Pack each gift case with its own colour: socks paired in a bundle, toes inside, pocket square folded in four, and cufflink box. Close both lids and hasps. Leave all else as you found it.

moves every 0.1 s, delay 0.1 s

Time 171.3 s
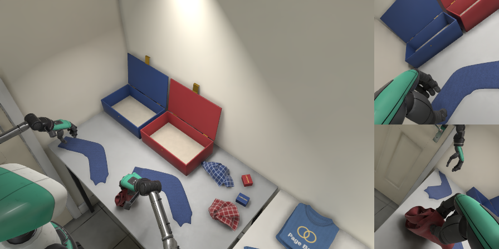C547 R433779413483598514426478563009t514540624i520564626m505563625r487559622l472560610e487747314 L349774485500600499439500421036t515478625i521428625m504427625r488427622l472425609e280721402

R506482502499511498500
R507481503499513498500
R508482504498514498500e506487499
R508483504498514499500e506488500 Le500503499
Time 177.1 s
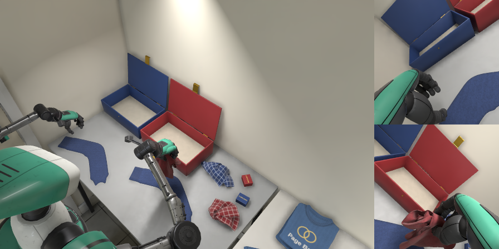C547 R474751441505600506554492584008t510539623i521562625m505563625r487559622l472559610e494730341 L354774503500600500439500421036t515478625i521428625m504427625r488427622l472425609e284722417

B531516500
B524513500
B516509500
hold
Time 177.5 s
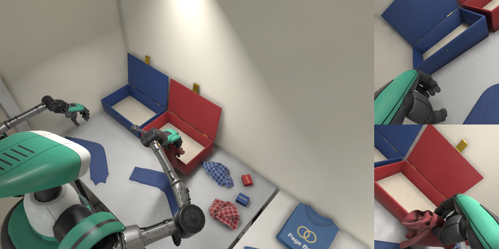C547 R478751454505600506554492584008t510539623i521562625m505563625r487559622l472559610e498730355 L358774515500600500439500421036t515478625i521428625m504427625r488427622l472425609e287722431

hold
hold
hold
hold
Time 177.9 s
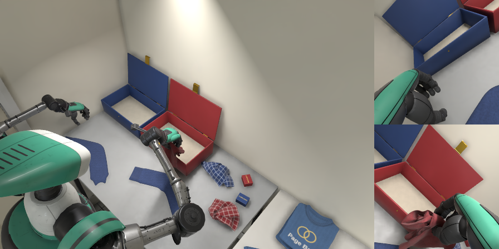C547 R477751454505600507554492584008t510539623i521562625m505563625r487559622l472559610e498730357 L357774516500600500439500421036t515478625i521428625m504427625r488427622l472425609e288722433

hold
L500500500
hold
hold
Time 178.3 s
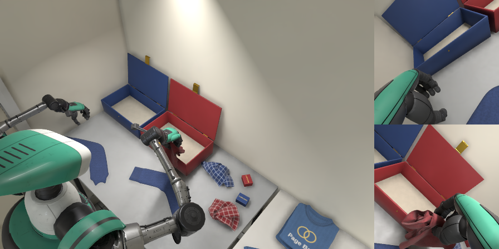C547 R477751455505600506554492584008t510539623i521562625m505563625r487559622l472559610e498730357 L358774516500600500439500421036t515478625i521428625m504427625r488427622l472425609e288722433

hold
hold
hold
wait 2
R502498502500501500500
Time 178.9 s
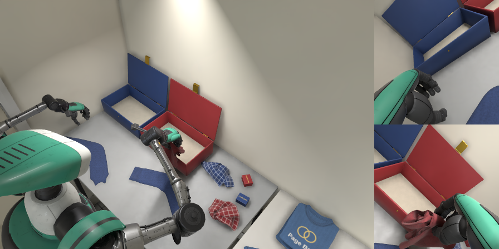C547 R477751454505600507554492584008t510539623i521562625m505563625r487559622l472559610e498730357 L358774516500600500439500421036t515478625i521428625m504427625r488427622l472425609e288722433

R505496504500502500500
R507495506500503500500
R507495507500503501500
R508494508499503501500
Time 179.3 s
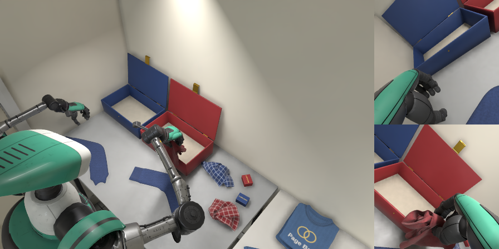C547 R479750456505600506556492582008t510539623i521562625m505563625r487559622l472559610e498729358 L358774516500600500439500421036t515478625i521428625m504427625r488427622l472425609e288722433

R510494509499503500500
R511494511500504500500
R511495512500504500500
R512495512500504501500
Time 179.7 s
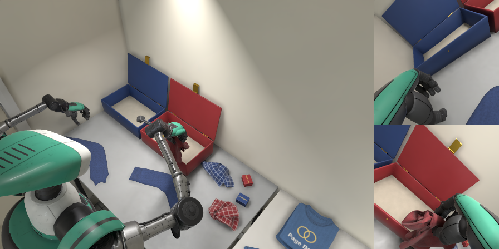C547 R483748460504600505560493580008t510540623i521562625m505563625r487559622l472559610e496728361 L358774516500600500439500421036t515478625i521428625m504427625r488427622l472425609e288722433

R514496512500503501500
R514497513499503501500
R514499514499503500500
R514500516499503500500
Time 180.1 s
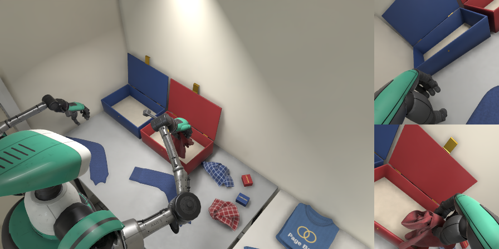C547 R489746465503600504563495577008t510540623i521562625m505563625r487559622l472559610e495726365 L358774516500600500439500421036t515478625i521428625m504427625r488427622l472425609e288722433

R517502517499503501500i499483494
R517504518499503501500
R517506518499502501500
R517507517499502501500
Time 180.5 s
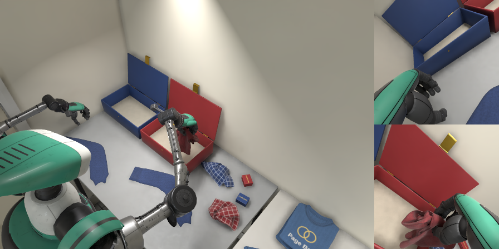C547 R495748472502600501566498575008t510539623i521562625m505563625r487559622l472559610e491724371 L358774516500600500439500421036t515478625i521428625m504427625r488427622l472425609e288722433

R516507516499502501500
R513509513
R510510511500501500500
R508511508
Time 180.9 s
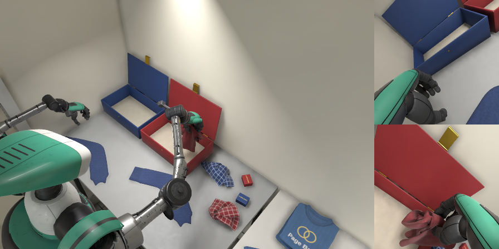C547 R501751478500600500567500574008t510539623i521562625m505563625r487559622l472559610e487722376 L358774516500600500439500421036t515478625i521428625m504427625r488427622l472425609e288722433

R506511506
R504513504e498500502
R503515504
R503516503
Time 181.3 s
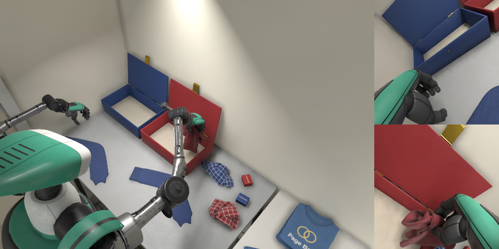C547 R504757480500600500568500574008t510539623i521562625m505563625r487559622l472559610e485722378 L358774516500600500439500421036t515478625i521428625m504427625r488427622l472425609e288722433

R502517503
R502517502
R502516502
R502515501
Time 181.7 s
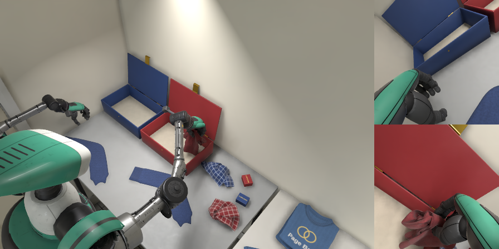C547 R505764482500600500568500574008t510539623i521562625m505563625r487559622l472559610e484724378 L358774516500600500439500421036t515478625i521428625m504427625r488427622l472425609e288721433

R501514501
R500512500
R500510500
R500506500
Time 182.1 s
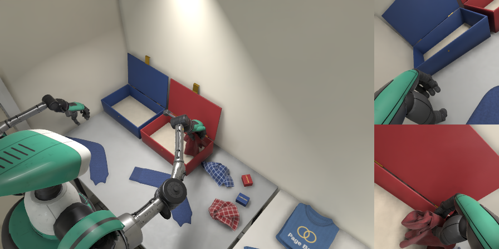C547 R505769482500600500568500574008t510539623i521562625m505563625r487559622l472559610e483727379 L358774516500600500439500421036t515478625i521428625m504427625r488427622l472425609e288721433

hold
hold
hold
hold
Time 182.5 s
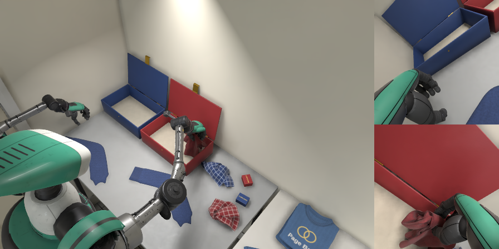C547 R505770482500600500568500574008t510539623i521562625m505563625r487559622l472559610e482727379 L358774516500600500439500421036t515478625i521428625m504427625r488427622l472425609e288721433

hold
hold
hold
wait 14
R501500501501500499500
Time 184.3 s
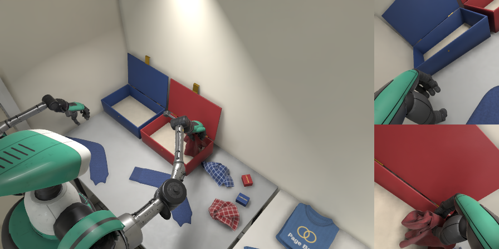C547 R505770482500600500568500574008t510539623i521562625m505563625r487559622l472559610e482727379 L358774516500600500439500421036t515478625i521428625m504427625r488427622l472425609e288721433

R502500502502500499500
R502500502502500498500
R501499502503501498500
R501499502503501498500
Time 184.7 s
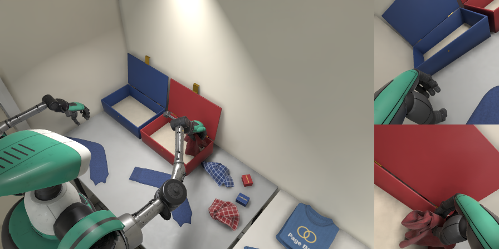C547 R506770483503600502567497574008t510539623i521562625m505563625r487559622l472559610e483728378 L358774516500600500439500421036t515478625i521428625m504427625r488427622l472425609e288721433

R501500501503500498500
R501500501502500498500
R501501501502500498500
R501500502503500497500
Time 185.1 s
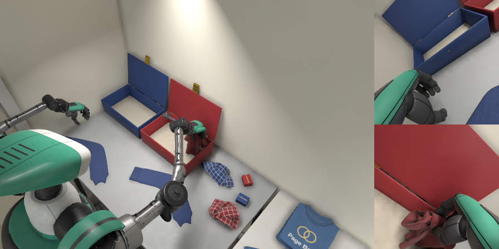C547 R506770484505600506568492573008t509540623i521562625m505563625r487559622l472559610e483729377 L358774516500600500439500421036t515478625i521428625m504427625r488427622l472425609e288721433

R501501501503500497500
R501501501503500497500
R500502501503500498500
R500502501503500498500m500490496
